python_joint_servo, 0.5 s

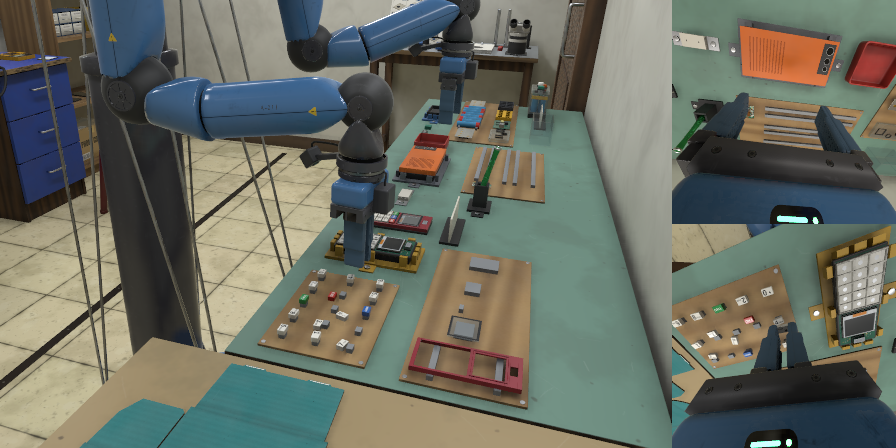R joints -9 -8 105 0 -97 13, 383 -169 49, 0 -1 -100, 8 100 -1, 13. L joints 27 4 109 0 -112 -27, 408 383 137, 0 0 -100, 0 100 0, 94. Torso joints 775. Base. Camera 608 -871 440, -31 85 -42, 93 35 2
right.servo_j([-0.157, -0.136, 1.829, -0.005, -1.697, 0.235])
right.gripper.move(0.013)
left.servo_j([0.471, 0.062, 1.894, -0.001, -1.957, -0.472])
left.gripper.move(0.094)
torso.move(0.775)
base.move(0.000, 0.000, 0.000)

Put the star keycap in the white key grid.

right.servo_j([-0.518, -0.150, 1.842, 0.001, -1.697, 0.477])
right.gripper.move(0.000)
